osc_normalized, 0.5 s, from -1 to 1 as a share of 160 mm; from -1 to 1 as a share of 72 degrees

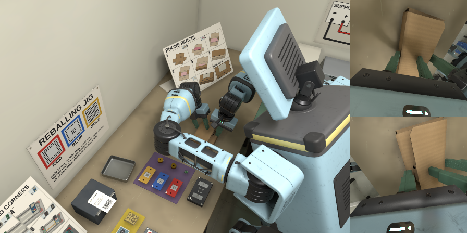R 401 18 38, 14 5 -99, 93 32 15, 0. L 479 45 43, -34 -11 -93, -88 -31 36, 45. Base. Camera -82 732 1017, 51 -47 -72, -67 -74 0

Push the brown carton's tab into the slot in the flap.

[0.000, 0.000, 0.000, 0.000, 0.000, 0.000, 1.00, -0.001, 0.000, -0.016, 0.000, 0.000, 0.000, 0.18, 0.000, 0.000, 0.000]
